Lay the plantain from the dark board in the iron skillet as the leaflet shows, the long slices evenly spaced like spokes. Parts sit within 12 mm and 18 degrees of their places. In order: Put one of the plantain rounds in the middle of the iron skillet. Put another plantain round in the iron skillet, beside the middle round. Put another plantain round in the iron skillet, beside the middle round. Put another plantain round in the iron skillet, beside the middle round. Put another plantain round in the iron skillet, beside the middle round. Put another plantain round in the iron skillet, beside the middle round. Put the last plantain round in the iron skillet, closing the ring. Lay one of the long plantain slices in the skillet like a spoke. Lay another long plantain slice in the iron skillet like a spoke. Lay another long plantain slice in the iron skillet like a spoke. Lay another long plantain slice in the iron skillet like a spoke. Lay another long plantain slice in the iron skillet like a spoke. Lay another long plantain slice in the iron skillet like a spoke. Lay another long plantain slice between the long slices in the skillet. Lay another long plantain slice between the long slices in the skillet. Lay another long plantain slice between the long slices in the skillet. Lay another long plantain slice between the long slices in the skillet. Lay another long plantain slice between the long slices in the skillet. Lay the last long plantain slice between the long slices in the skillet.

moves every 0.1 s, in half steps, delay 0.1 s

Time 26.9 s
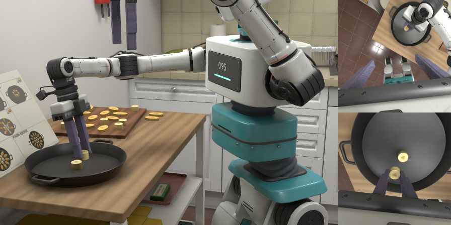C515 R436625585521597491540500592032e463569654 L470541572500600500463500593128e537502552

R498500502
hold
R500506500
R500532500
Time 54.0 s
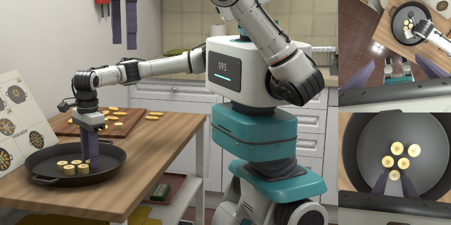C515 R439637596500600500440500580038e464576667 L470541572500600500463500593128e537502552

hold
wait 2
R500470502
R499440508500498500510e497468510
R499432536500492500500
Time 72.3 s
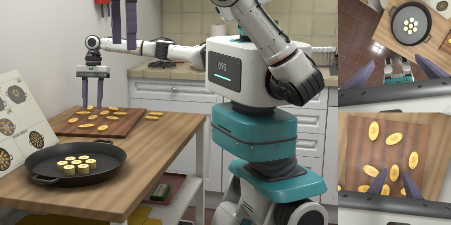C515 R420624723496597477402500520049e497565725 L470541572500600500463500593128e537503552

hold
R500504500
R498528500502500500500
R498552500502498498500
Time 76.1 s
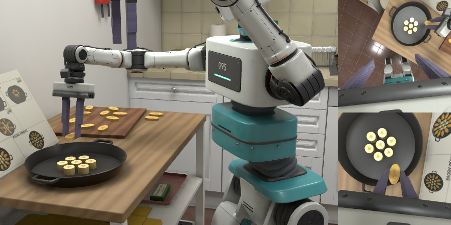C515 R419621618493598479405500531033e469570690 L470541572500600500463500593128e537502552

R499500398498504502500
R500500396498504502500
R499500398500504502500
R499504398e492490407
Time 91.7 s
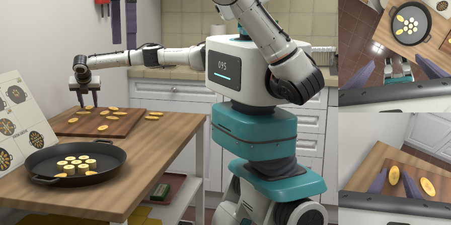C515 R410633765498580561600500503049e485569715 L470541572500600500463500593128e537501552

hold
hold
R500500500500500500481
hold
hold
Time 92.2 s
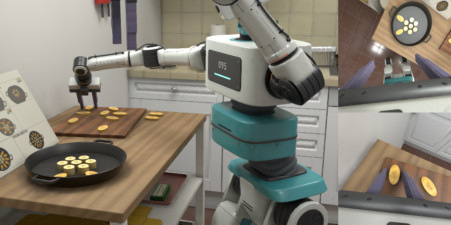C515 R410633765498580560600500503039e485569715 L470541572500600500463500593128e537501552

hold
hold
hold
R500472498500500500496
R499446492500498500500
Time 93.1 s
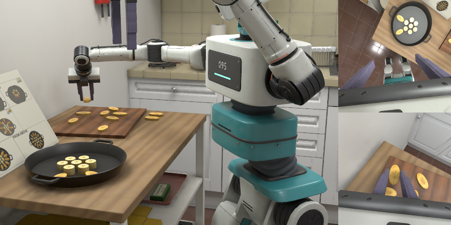C515 R409620751490579560599500516033e491565720 L470541572500600500463500593128e537501552

R494498391500470500500
R494502391498470500500
R494504391498468498500
R492504389498468498500
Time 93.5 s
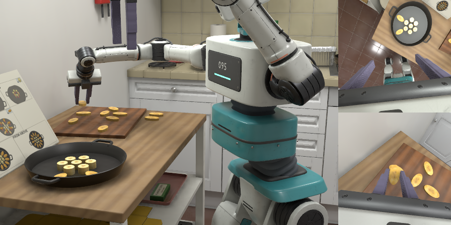C515 R408620728476579556592500539033e492565721 L470541572500600500463500593128e537502552

R492504389498468498500
R494502389500468500500
R494502391500470500500e479498484
R494502391498470500500e476496480
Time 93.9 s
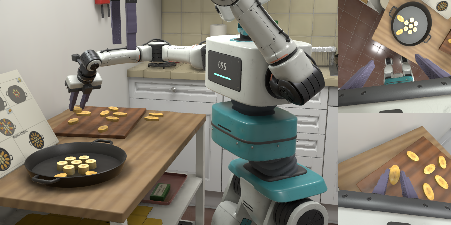C515 R407620706465579550582500558033e490565719 L470541572500600500463500593128e537502552

R494502389498468498500e476498478
R494502389500468498500
R494502389500468500500
R496502389500468500500
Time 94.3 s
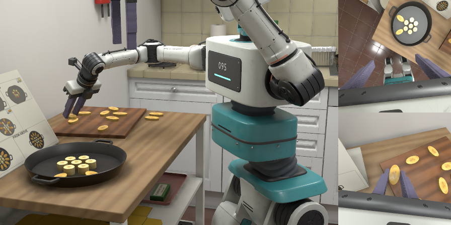C515 R405620682455580540566499575033e484565714 L470541572500600500463500593128e537502552

R496502389498468500500
R496502389498468500500e469498461
R496502389500468500500
R496500389500468500500
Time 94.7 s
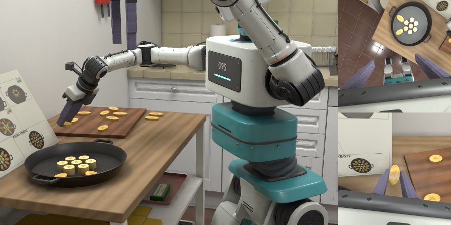C515 R404621657446580528546500589033e477566706 L470541572500600500463500593128e537502552

R496502389498468500500
R496502389498468500500
R498500387500468500500e475498449
R498500387500468500500e475496443
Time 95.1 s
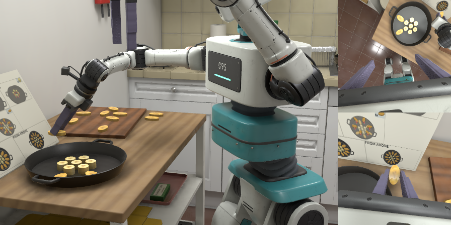C515 R403621633442580514523500597033e471567695 L470541572500600500463500593128e537502552

R498500389500468500500e479498446
R498502389498468500500e481500444
R498504389498470502500
R500506394500472502500
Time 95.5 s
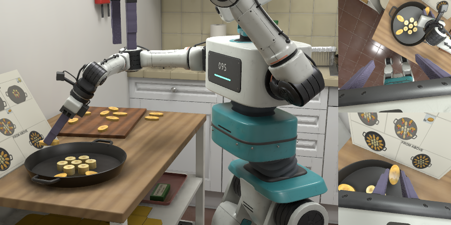C515 R403621608440580500499500600033e465566682 L470541572500600500463500593128e537503552

R500512412500478500500
R500518438498486500500
R499514468498492502500
hold
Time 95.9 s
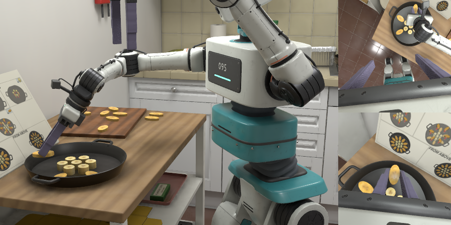C515 R403624591441580491485500599033e463569670 L470541572500600500463500593128e537503552

hold
hold
R500534500500500498500
R500564498e502524496
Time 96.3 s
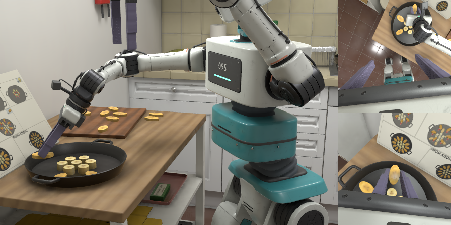C515 R403627590441580490484500599033e463570669 L470541572500600500463500593128e537503552

R500556498e502520496
R500530500500500500510e502512500
R502514502500500500506
hold
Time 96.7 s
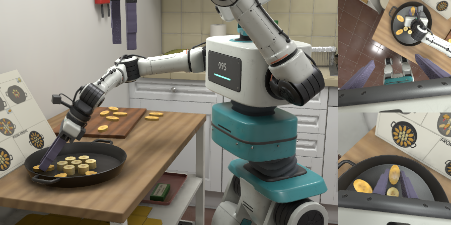C515 R403636590441580491484500599033e463573668 L470541572500600500463500593128e537502552

R500500500
hold
hold
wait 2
R500472502
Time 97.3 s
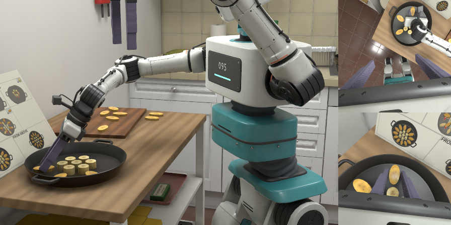C515 R403636590441580490484500599039e463574669 L470541572500600500463500593128e537502552

R503446508500502498510
R511438537500504496500
R518446566501504492500
R524466589501504488500e514474572
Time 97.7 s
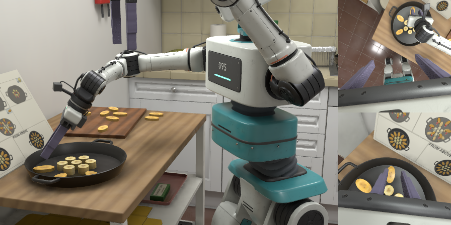C515 R405624598443582492486500599039e464568676 L470541572500600500463500593128e537502552

R527484597501506486500e521478580
R529496601503508486500
R531502603503508486500
R531502603501508486500
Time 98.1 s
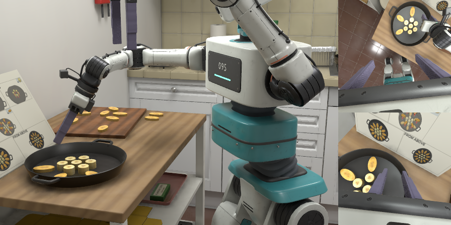C515 R411622620451587495491500600049e470565694 L470541572500600500463500593128e537503552

R531502603501506486500
R529502603501506486500
R529502603501508486500
R531500601501508486500
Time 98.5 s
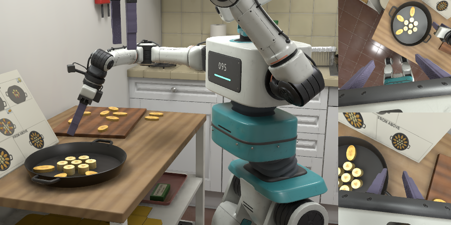C515 R418622642459591498496501600049e481565710 L470541572500600500463500593128e537503552

R531502601501508486500
R529502599501506486500
R529500599501506486500
R531500601501508486500
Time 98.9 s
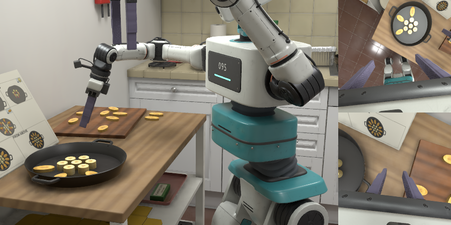C515 R424622662467595499500501600049e490564720 L470541572500600500463500593128e537503552

R531500601501508486500
R529500601501508486500
R529500599499508486500
R531500599499506486500
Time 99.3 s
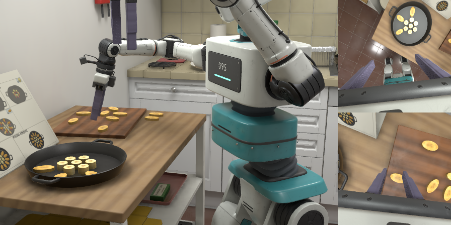C515 R431622687479598501507501600049e506563730 L470541572500600500463500593128e537503552

R531500601501506488500
R529500599501508488500
R529498599499508486500
R529498599499506486500e529502511
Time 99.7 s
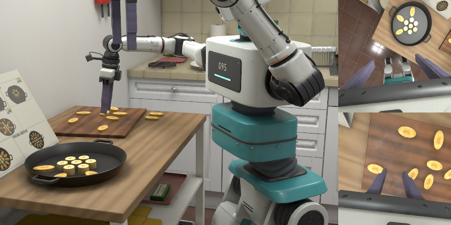C515 R437622706487599501511500599049e514562733 L470541572500600500463500593128e537503552

R531500599499506488500e525504510
R529502599499506488500e520502506
R527506595499506488500e514500503
R523516576501506492500
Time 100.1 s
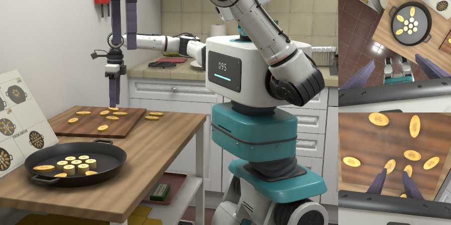C515 R445622730498600499516501599049e521562735 L470541572500600500463500593128e537503552

R515522554503504494500
R507514529
hold
hold
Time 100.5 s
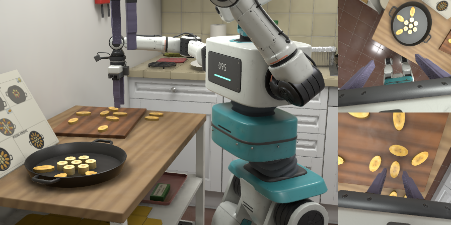C515 R447625738500600500517500598049e522562735 L470541572500600500463500593128e537503552

hold
R502530500500502500500
R502556500
R502550500
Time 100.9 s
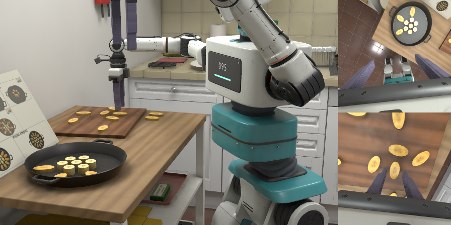C515 R447629738501600500518500598049e522562736 L470541572500600500463500593128e537503552

R500528500500500502500
R500512500
hold
hold
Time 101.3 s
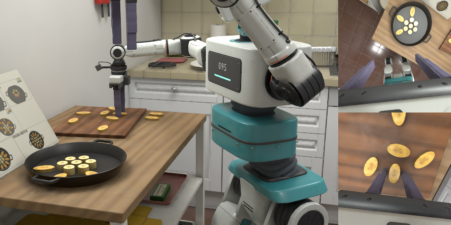C515 R447635738500600500519500598049e522562736 L470541572500600500463500593128e537503552

R500500500500500500481
hold
hold
hold
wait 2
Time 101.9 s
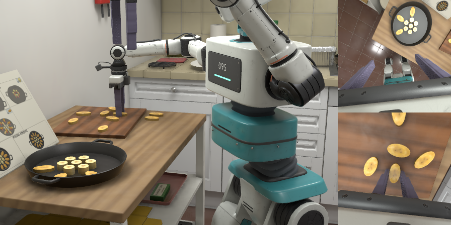C515 R447635738500600500519500598033e522562736 L470541572500600500463500593128e537503552

hold
R500500500500500500496
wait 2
R500472498
R499446490
R501440462500498500500
R502448434500496498500
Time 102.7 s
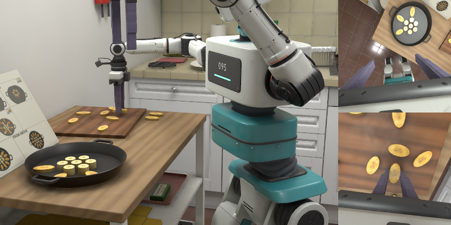C515 R447627736499600500518500598033e523562736 L470541572500600500463500593128e537503552

R504466414500494498500
R503484400498492500500
R504496396498492500500
R504500396498494498500
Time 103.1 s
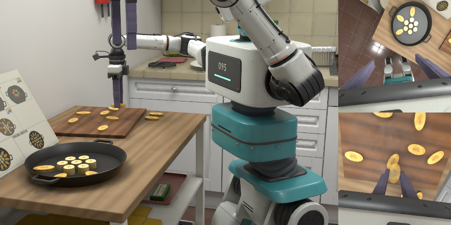C515 R448621716499600501513500599033e520561735 L470541572500600500463500593128e537503552

R504500396498492498500
R506500396498492500500
R506500396498492500500
R504500396500492500500
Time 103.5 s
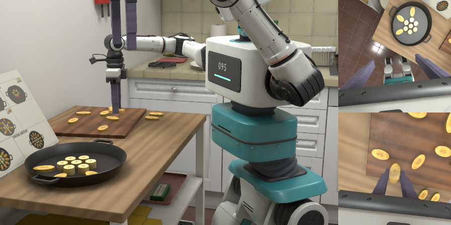C515 R449621696500600500509500600033e514562733 L470541572500600500463500593128e537503552

R503500398500492500500
R503500398498492500500e441502468
R504500396498494500500e437498462 Le502492496
R504500396498494500500e432500456
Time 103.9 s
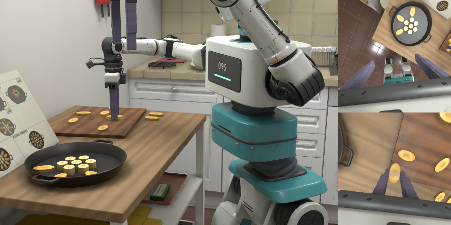C515 R450621670500600501502499600033e497563725 L470541572500600500463500593128e537501552

R503500398498492500500e432502450
R503500398498492500500e433500442
R504500396498492500500e434500436
R504500396498492500500e436500430
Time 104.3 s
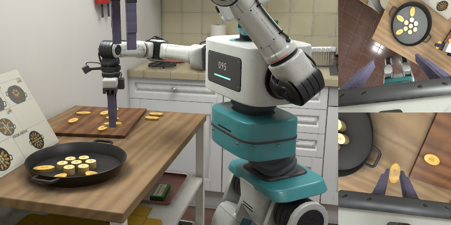C515 R450621650500600501497499600033e486563716 L470541572500600500463500593128e537502552

R506500396500492500500e445498423
R503500398500492500500e447498419
R503500398498492500500e454498415
R504502396498494502500
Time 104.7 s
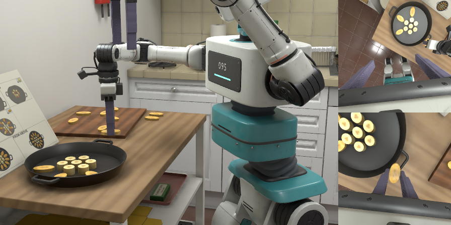C515 R451621625501600501490499600033e470563693 L470541572500600500463500593128e537502552

R503504398498494502500
R505510404498492500500
R503520424
R503530450500496502500
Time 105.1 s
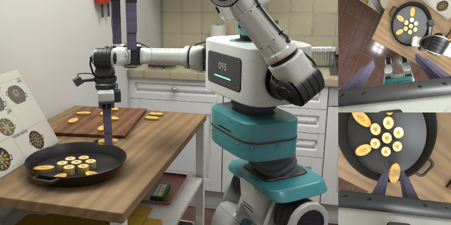C515 R452623603501600500485500599033e464564675 L470541572500600500463500593128e537502552

R500522476
R501508492498500500500
hold
hold
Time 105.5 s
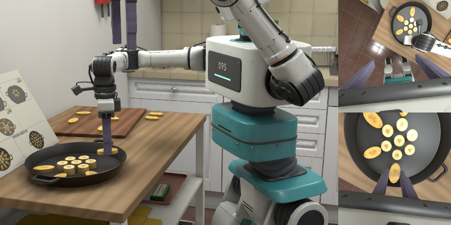C515 R452627598500600500484500599033e463565672 L470541572500600500463500593128e537502552

R498530502
R498560502500498502500
R500554502e502518504
R500532500500500502510
